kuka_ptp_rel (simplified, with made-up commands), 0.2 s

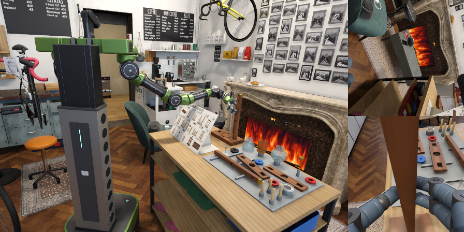R joints 62 50 53 -48 -53 162, 267 -966 256, -72 -48 -51, -55 83 0, 14, tips 0 -14 145, 12 16 146, -12 16 146. L joints 23 11 98 103 -86 86, 611 195 224, 57 -72 -40, -10 -54 84, 126, tips 0 75 145, 12 -74 147, -12 -74 147. Torso joints 616. Base. Camera -1182 -687 657, 94 12 -31, 13 -99 2

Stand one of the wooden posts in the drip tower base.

R: PTP_REL {A1 -0.12, A2 0.20, A3 -1.48, A4 -0.81, A5 0.76, A6 1.32}
R: GRIP(0.0)
